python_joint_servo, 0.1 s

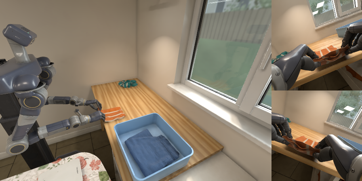R joints -1 -28 -13 112 15 -13 -3, 412 -59 852, 50 37 -78, 84 0 54, 0, tips 15 36 125, 22 52 126, 2 50 126, -13 47 122, -28 49 109. L joints -15 -27 -4 112 -2 -12 20, 413 65 851, 50 -38 -78, -84 0 -54, 0, tips 15 -37 125, 21 -51 126, 5 -53 127, -13 -47 122, -27 -49 110. Torso joints 592. Base. Camera 324 -935 1542, 37 81 -46, 91 -42 0
right.servo_j([-0.023, -0.484, -0.229, 1.948, 0.255, -0.223, -0.044])
right.gripper.move(0.000)
right.move_thumb(0.015, 0.036, 0.125)
right.move_index(0.022, 0.052, 0.126)
right.move_middle(0.002, 0.050, 0.126)
right.move_ring(-0.013, 0.047, 0.122)
right.move_little(-0.028, 0.049, 0.109)
left.servo_j([-0.264, -0.473, -0.062, 1.950, -0.041, -0.209, 0.350])
left.gripper.move(0.000)
left.move_thumb(0.015, -0.037, 0.125)
left.move_index(0.021, -0.051, 0.126)
left.move_middle(0.005, -0.053, 0.127)
left.move_ring(-0.013, -0.047, 0.122)
left.move_little(-0.027, -0.049, 0.110)
torso.move(0.592)
base.move(0.000, 0.000, 0.000)

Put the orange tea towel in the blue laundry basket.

right.servo_j([0.073, -0.437, -0.297, 2.030, 0.204, -0.395, 0.004])
right.move_thumb(0.019, 0.069, 0.110)
right.move_index(0.019, 0.032, 0.117)
right.move_middle(0.005, 0.039, 0.120)
right.move_little(-0.028, 0.050, 0.109)
left.servo_j([-0.296, -0.419, -0.029, 2.030, -0.006, -0.371, 0.346])
left.move_thumb(0.019, -0.071, 0.109)
left.move_index(0.019, -0.031, 0.117)
left.move_middle(0.005, -0.040, 0.120)
left.move_little(-0.027, -0.050, 0.110)
